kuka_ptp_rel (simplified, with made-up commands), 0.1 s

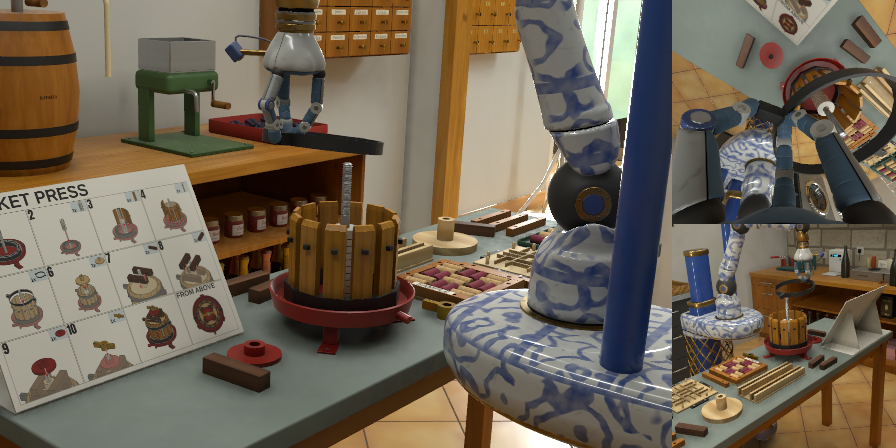R joints -28 14 -11 86 2 80 104, 479 143 352, 1 0 -100, 4 -100 0, 16, tips 0 -39 145, 5 2 147, -3 2 146. Torso joints 520. Base. Camera -391 1217 572, 57 -78 -25, -80 -60 4

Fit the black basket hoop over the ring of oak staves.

PTP_REL {A1 1.31, A2 -0.06, A3 -0.79, A4 2.76, A5 0.35, A6 -2.45, A7 -0.59}
GRIP(39.3)
